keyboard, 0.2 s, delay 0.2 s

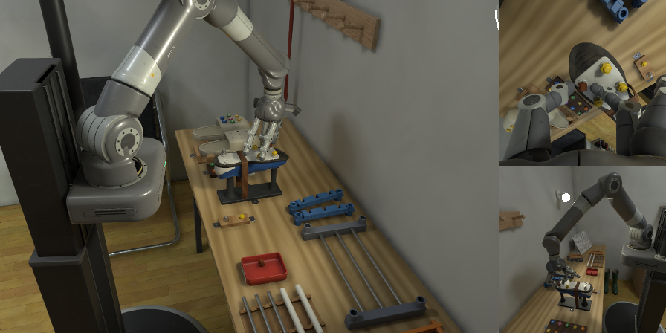R 84 742 1318, 0 100 0, -47 0 -88, 27, tips 0 -26 176, 30 125 157, 0 24 178, -30 125 157. Base. Camera 937, 1 54 84, 100 -2 0

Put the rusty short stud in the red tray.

> a1 f2 q1 x9 thumb 0 2 0 middle 0 -2 0
